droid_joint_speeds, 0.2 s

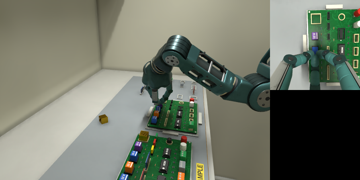R joints 1 18 105 -44 -90 -155, 486 -132 73, -9 -33 -94, -70 70 -17, 0, tips 0 -11 154, 10 6 154, 0 0 149. Torso joints 672. Base. Camera 560 524 388, 1 -92 -38, -100 -1 0

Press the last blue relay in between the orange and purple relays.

[-0.24, -0.01, -0.28, -0.43, 0.13, 0.06, 1.00, 0.000, 0.000, 0.000, 0.000, 0.000, 0.000, 0.000, 0.000, 0.000, 0.000, 0.000, 0.000, 0.00]
